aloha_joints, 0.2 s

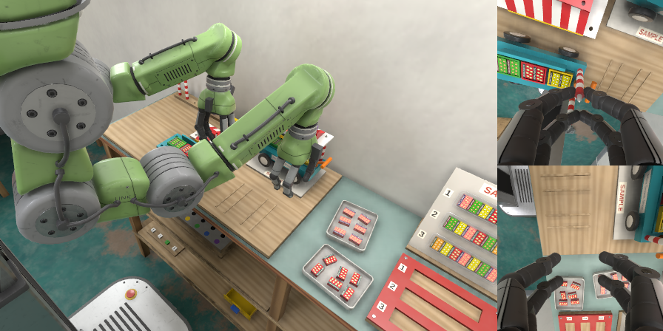R joints 18 -17 77 57 109 161 90, 466 -322 170, 0 0 -100, 100 2 0, 51, tips 18 -33 147, 18 34 147, -18 33 147, -18 -33 147. L joints -32 5 69 35 79 -158 -149, 444 -76 167, -20 -6 -98, 28 -96 0, 7, tips 18 10 146, 18 -13 146, -18 -6 146, -18 5 146. Torso joints 761. Base. Camera -24 -585 732, 56 46 -69, 66 -75 4
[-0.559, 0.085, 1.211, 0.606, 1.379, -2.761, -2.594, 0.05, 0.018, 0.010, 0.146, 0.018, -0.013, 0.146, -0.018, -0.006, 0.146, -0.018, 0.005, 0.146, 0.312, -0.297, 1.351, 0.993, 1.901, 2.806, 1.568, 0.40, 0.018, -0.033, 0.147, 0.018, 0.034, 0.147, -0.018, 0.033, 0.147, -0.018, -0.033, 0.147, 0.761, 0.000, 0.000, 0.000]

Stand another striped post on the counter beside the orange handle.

[-0.561, 0.077, 1.210, 0.608, 1.348, -2.729, -2.624, 0.00, 0.018, -0.001, 0.141, 0.018, 0.004, 0.139, -0.018, 0.009, 0.138, -0.018, -0.009, 0.138, 0.312, -0.297, 1.348, 0.996, 1.902, 2.804, 1.570, 0.40, 0.018, -0.033, 0.147, 0.018, 0.034, 0.147, -0.018, 0.033, 0.147, -0.018, -0.033, 0.147, 0.762, 0.000, 0.000, 0.000]
